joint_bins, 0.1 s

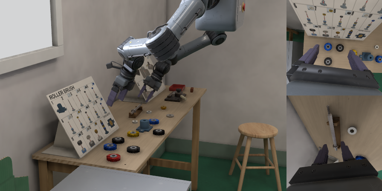R joints 9 47 -41 89 -30 -18 -21, 461 -255 92, 43 38 -82, -86 -10 -50, 42. L joints 14 63 -44 123 -50 -50 -73, 398 280 222, 43 -4 -90, -9 -100 0, 94. Torso joints 615. Base. Camera -328 1934 709, 33 -91 -25, -94 -34 0

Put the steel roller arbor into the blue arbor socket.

128 128 128 128 128 128 128 114 128 128 128 128 128 128 128 255 128 128 128 128
